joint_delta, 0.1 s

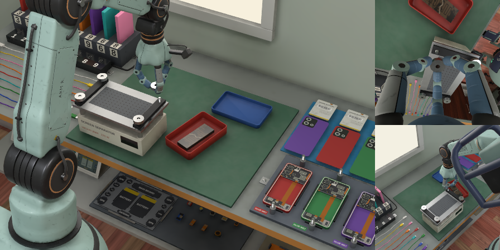R joints 0 7 110 0 53 -168, 413 1 182, 1 0 -100, -98 20 -1, 24, tips 0 -20 146, 18 10 147, -17 10 146. Torso joints 236. Base. Camera -679 -787 1222, 63 40 -66, 52 -85 -2

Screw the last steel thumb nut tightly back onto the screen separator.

R501506501500493500485t500506497i491495496m509496496 B500500500
